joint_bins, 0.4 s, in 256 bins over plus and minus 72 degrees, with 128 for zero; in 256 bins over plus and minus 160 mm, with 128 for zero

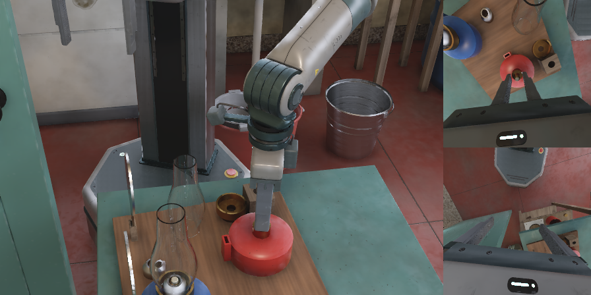R joints 99 12 -80 112 -78 98 -79, 462 35 1036, 0 0 -100, 0 100 0, 128. L joints 103 45 -118 71 105 -75 120, 710 425 890, 0 0 -100, -99 -13 0, 32. Torso joints 659. Camera 1416 516 1604, -76 -18 -63, -24 97 2

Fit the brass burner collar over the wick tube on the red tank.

128 128 128 128 128 128 128 255 135 133 129 150 125 126 144 108 128
